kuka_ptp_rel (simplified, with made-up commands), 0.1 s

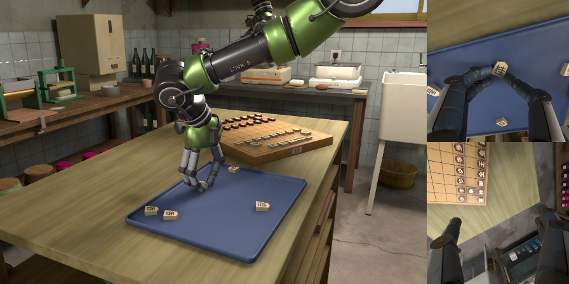R joints -1 55 31 5 -110 7, 744 -199 250, 26 0 -96, 96 -11 26, 126, tips 0 -75 146, 12 74 147, -12 74 147. L joints 24 27 40 32 -92 50, 532 360 21, -1 1 -100, -17 -99 0, 17, tips 0 18 145, 12 -18 146, -12 -15 146. Torso joints 805. Base. Camera 81 911 349, 58 -75 -31, -79 -61 -1

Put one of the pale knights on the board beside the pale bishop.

R: PTP_REL {A1 0.02, A2 -0.17, A3 0.36, A4 0.01, A5 -0.17, A6 0.00}
L: PTP_REL {A1 -0.06, A2 -0.80, A3 2.46, A4 -0.05, A5 -1.68, A6 0.48}
L: GRIP(12.9)
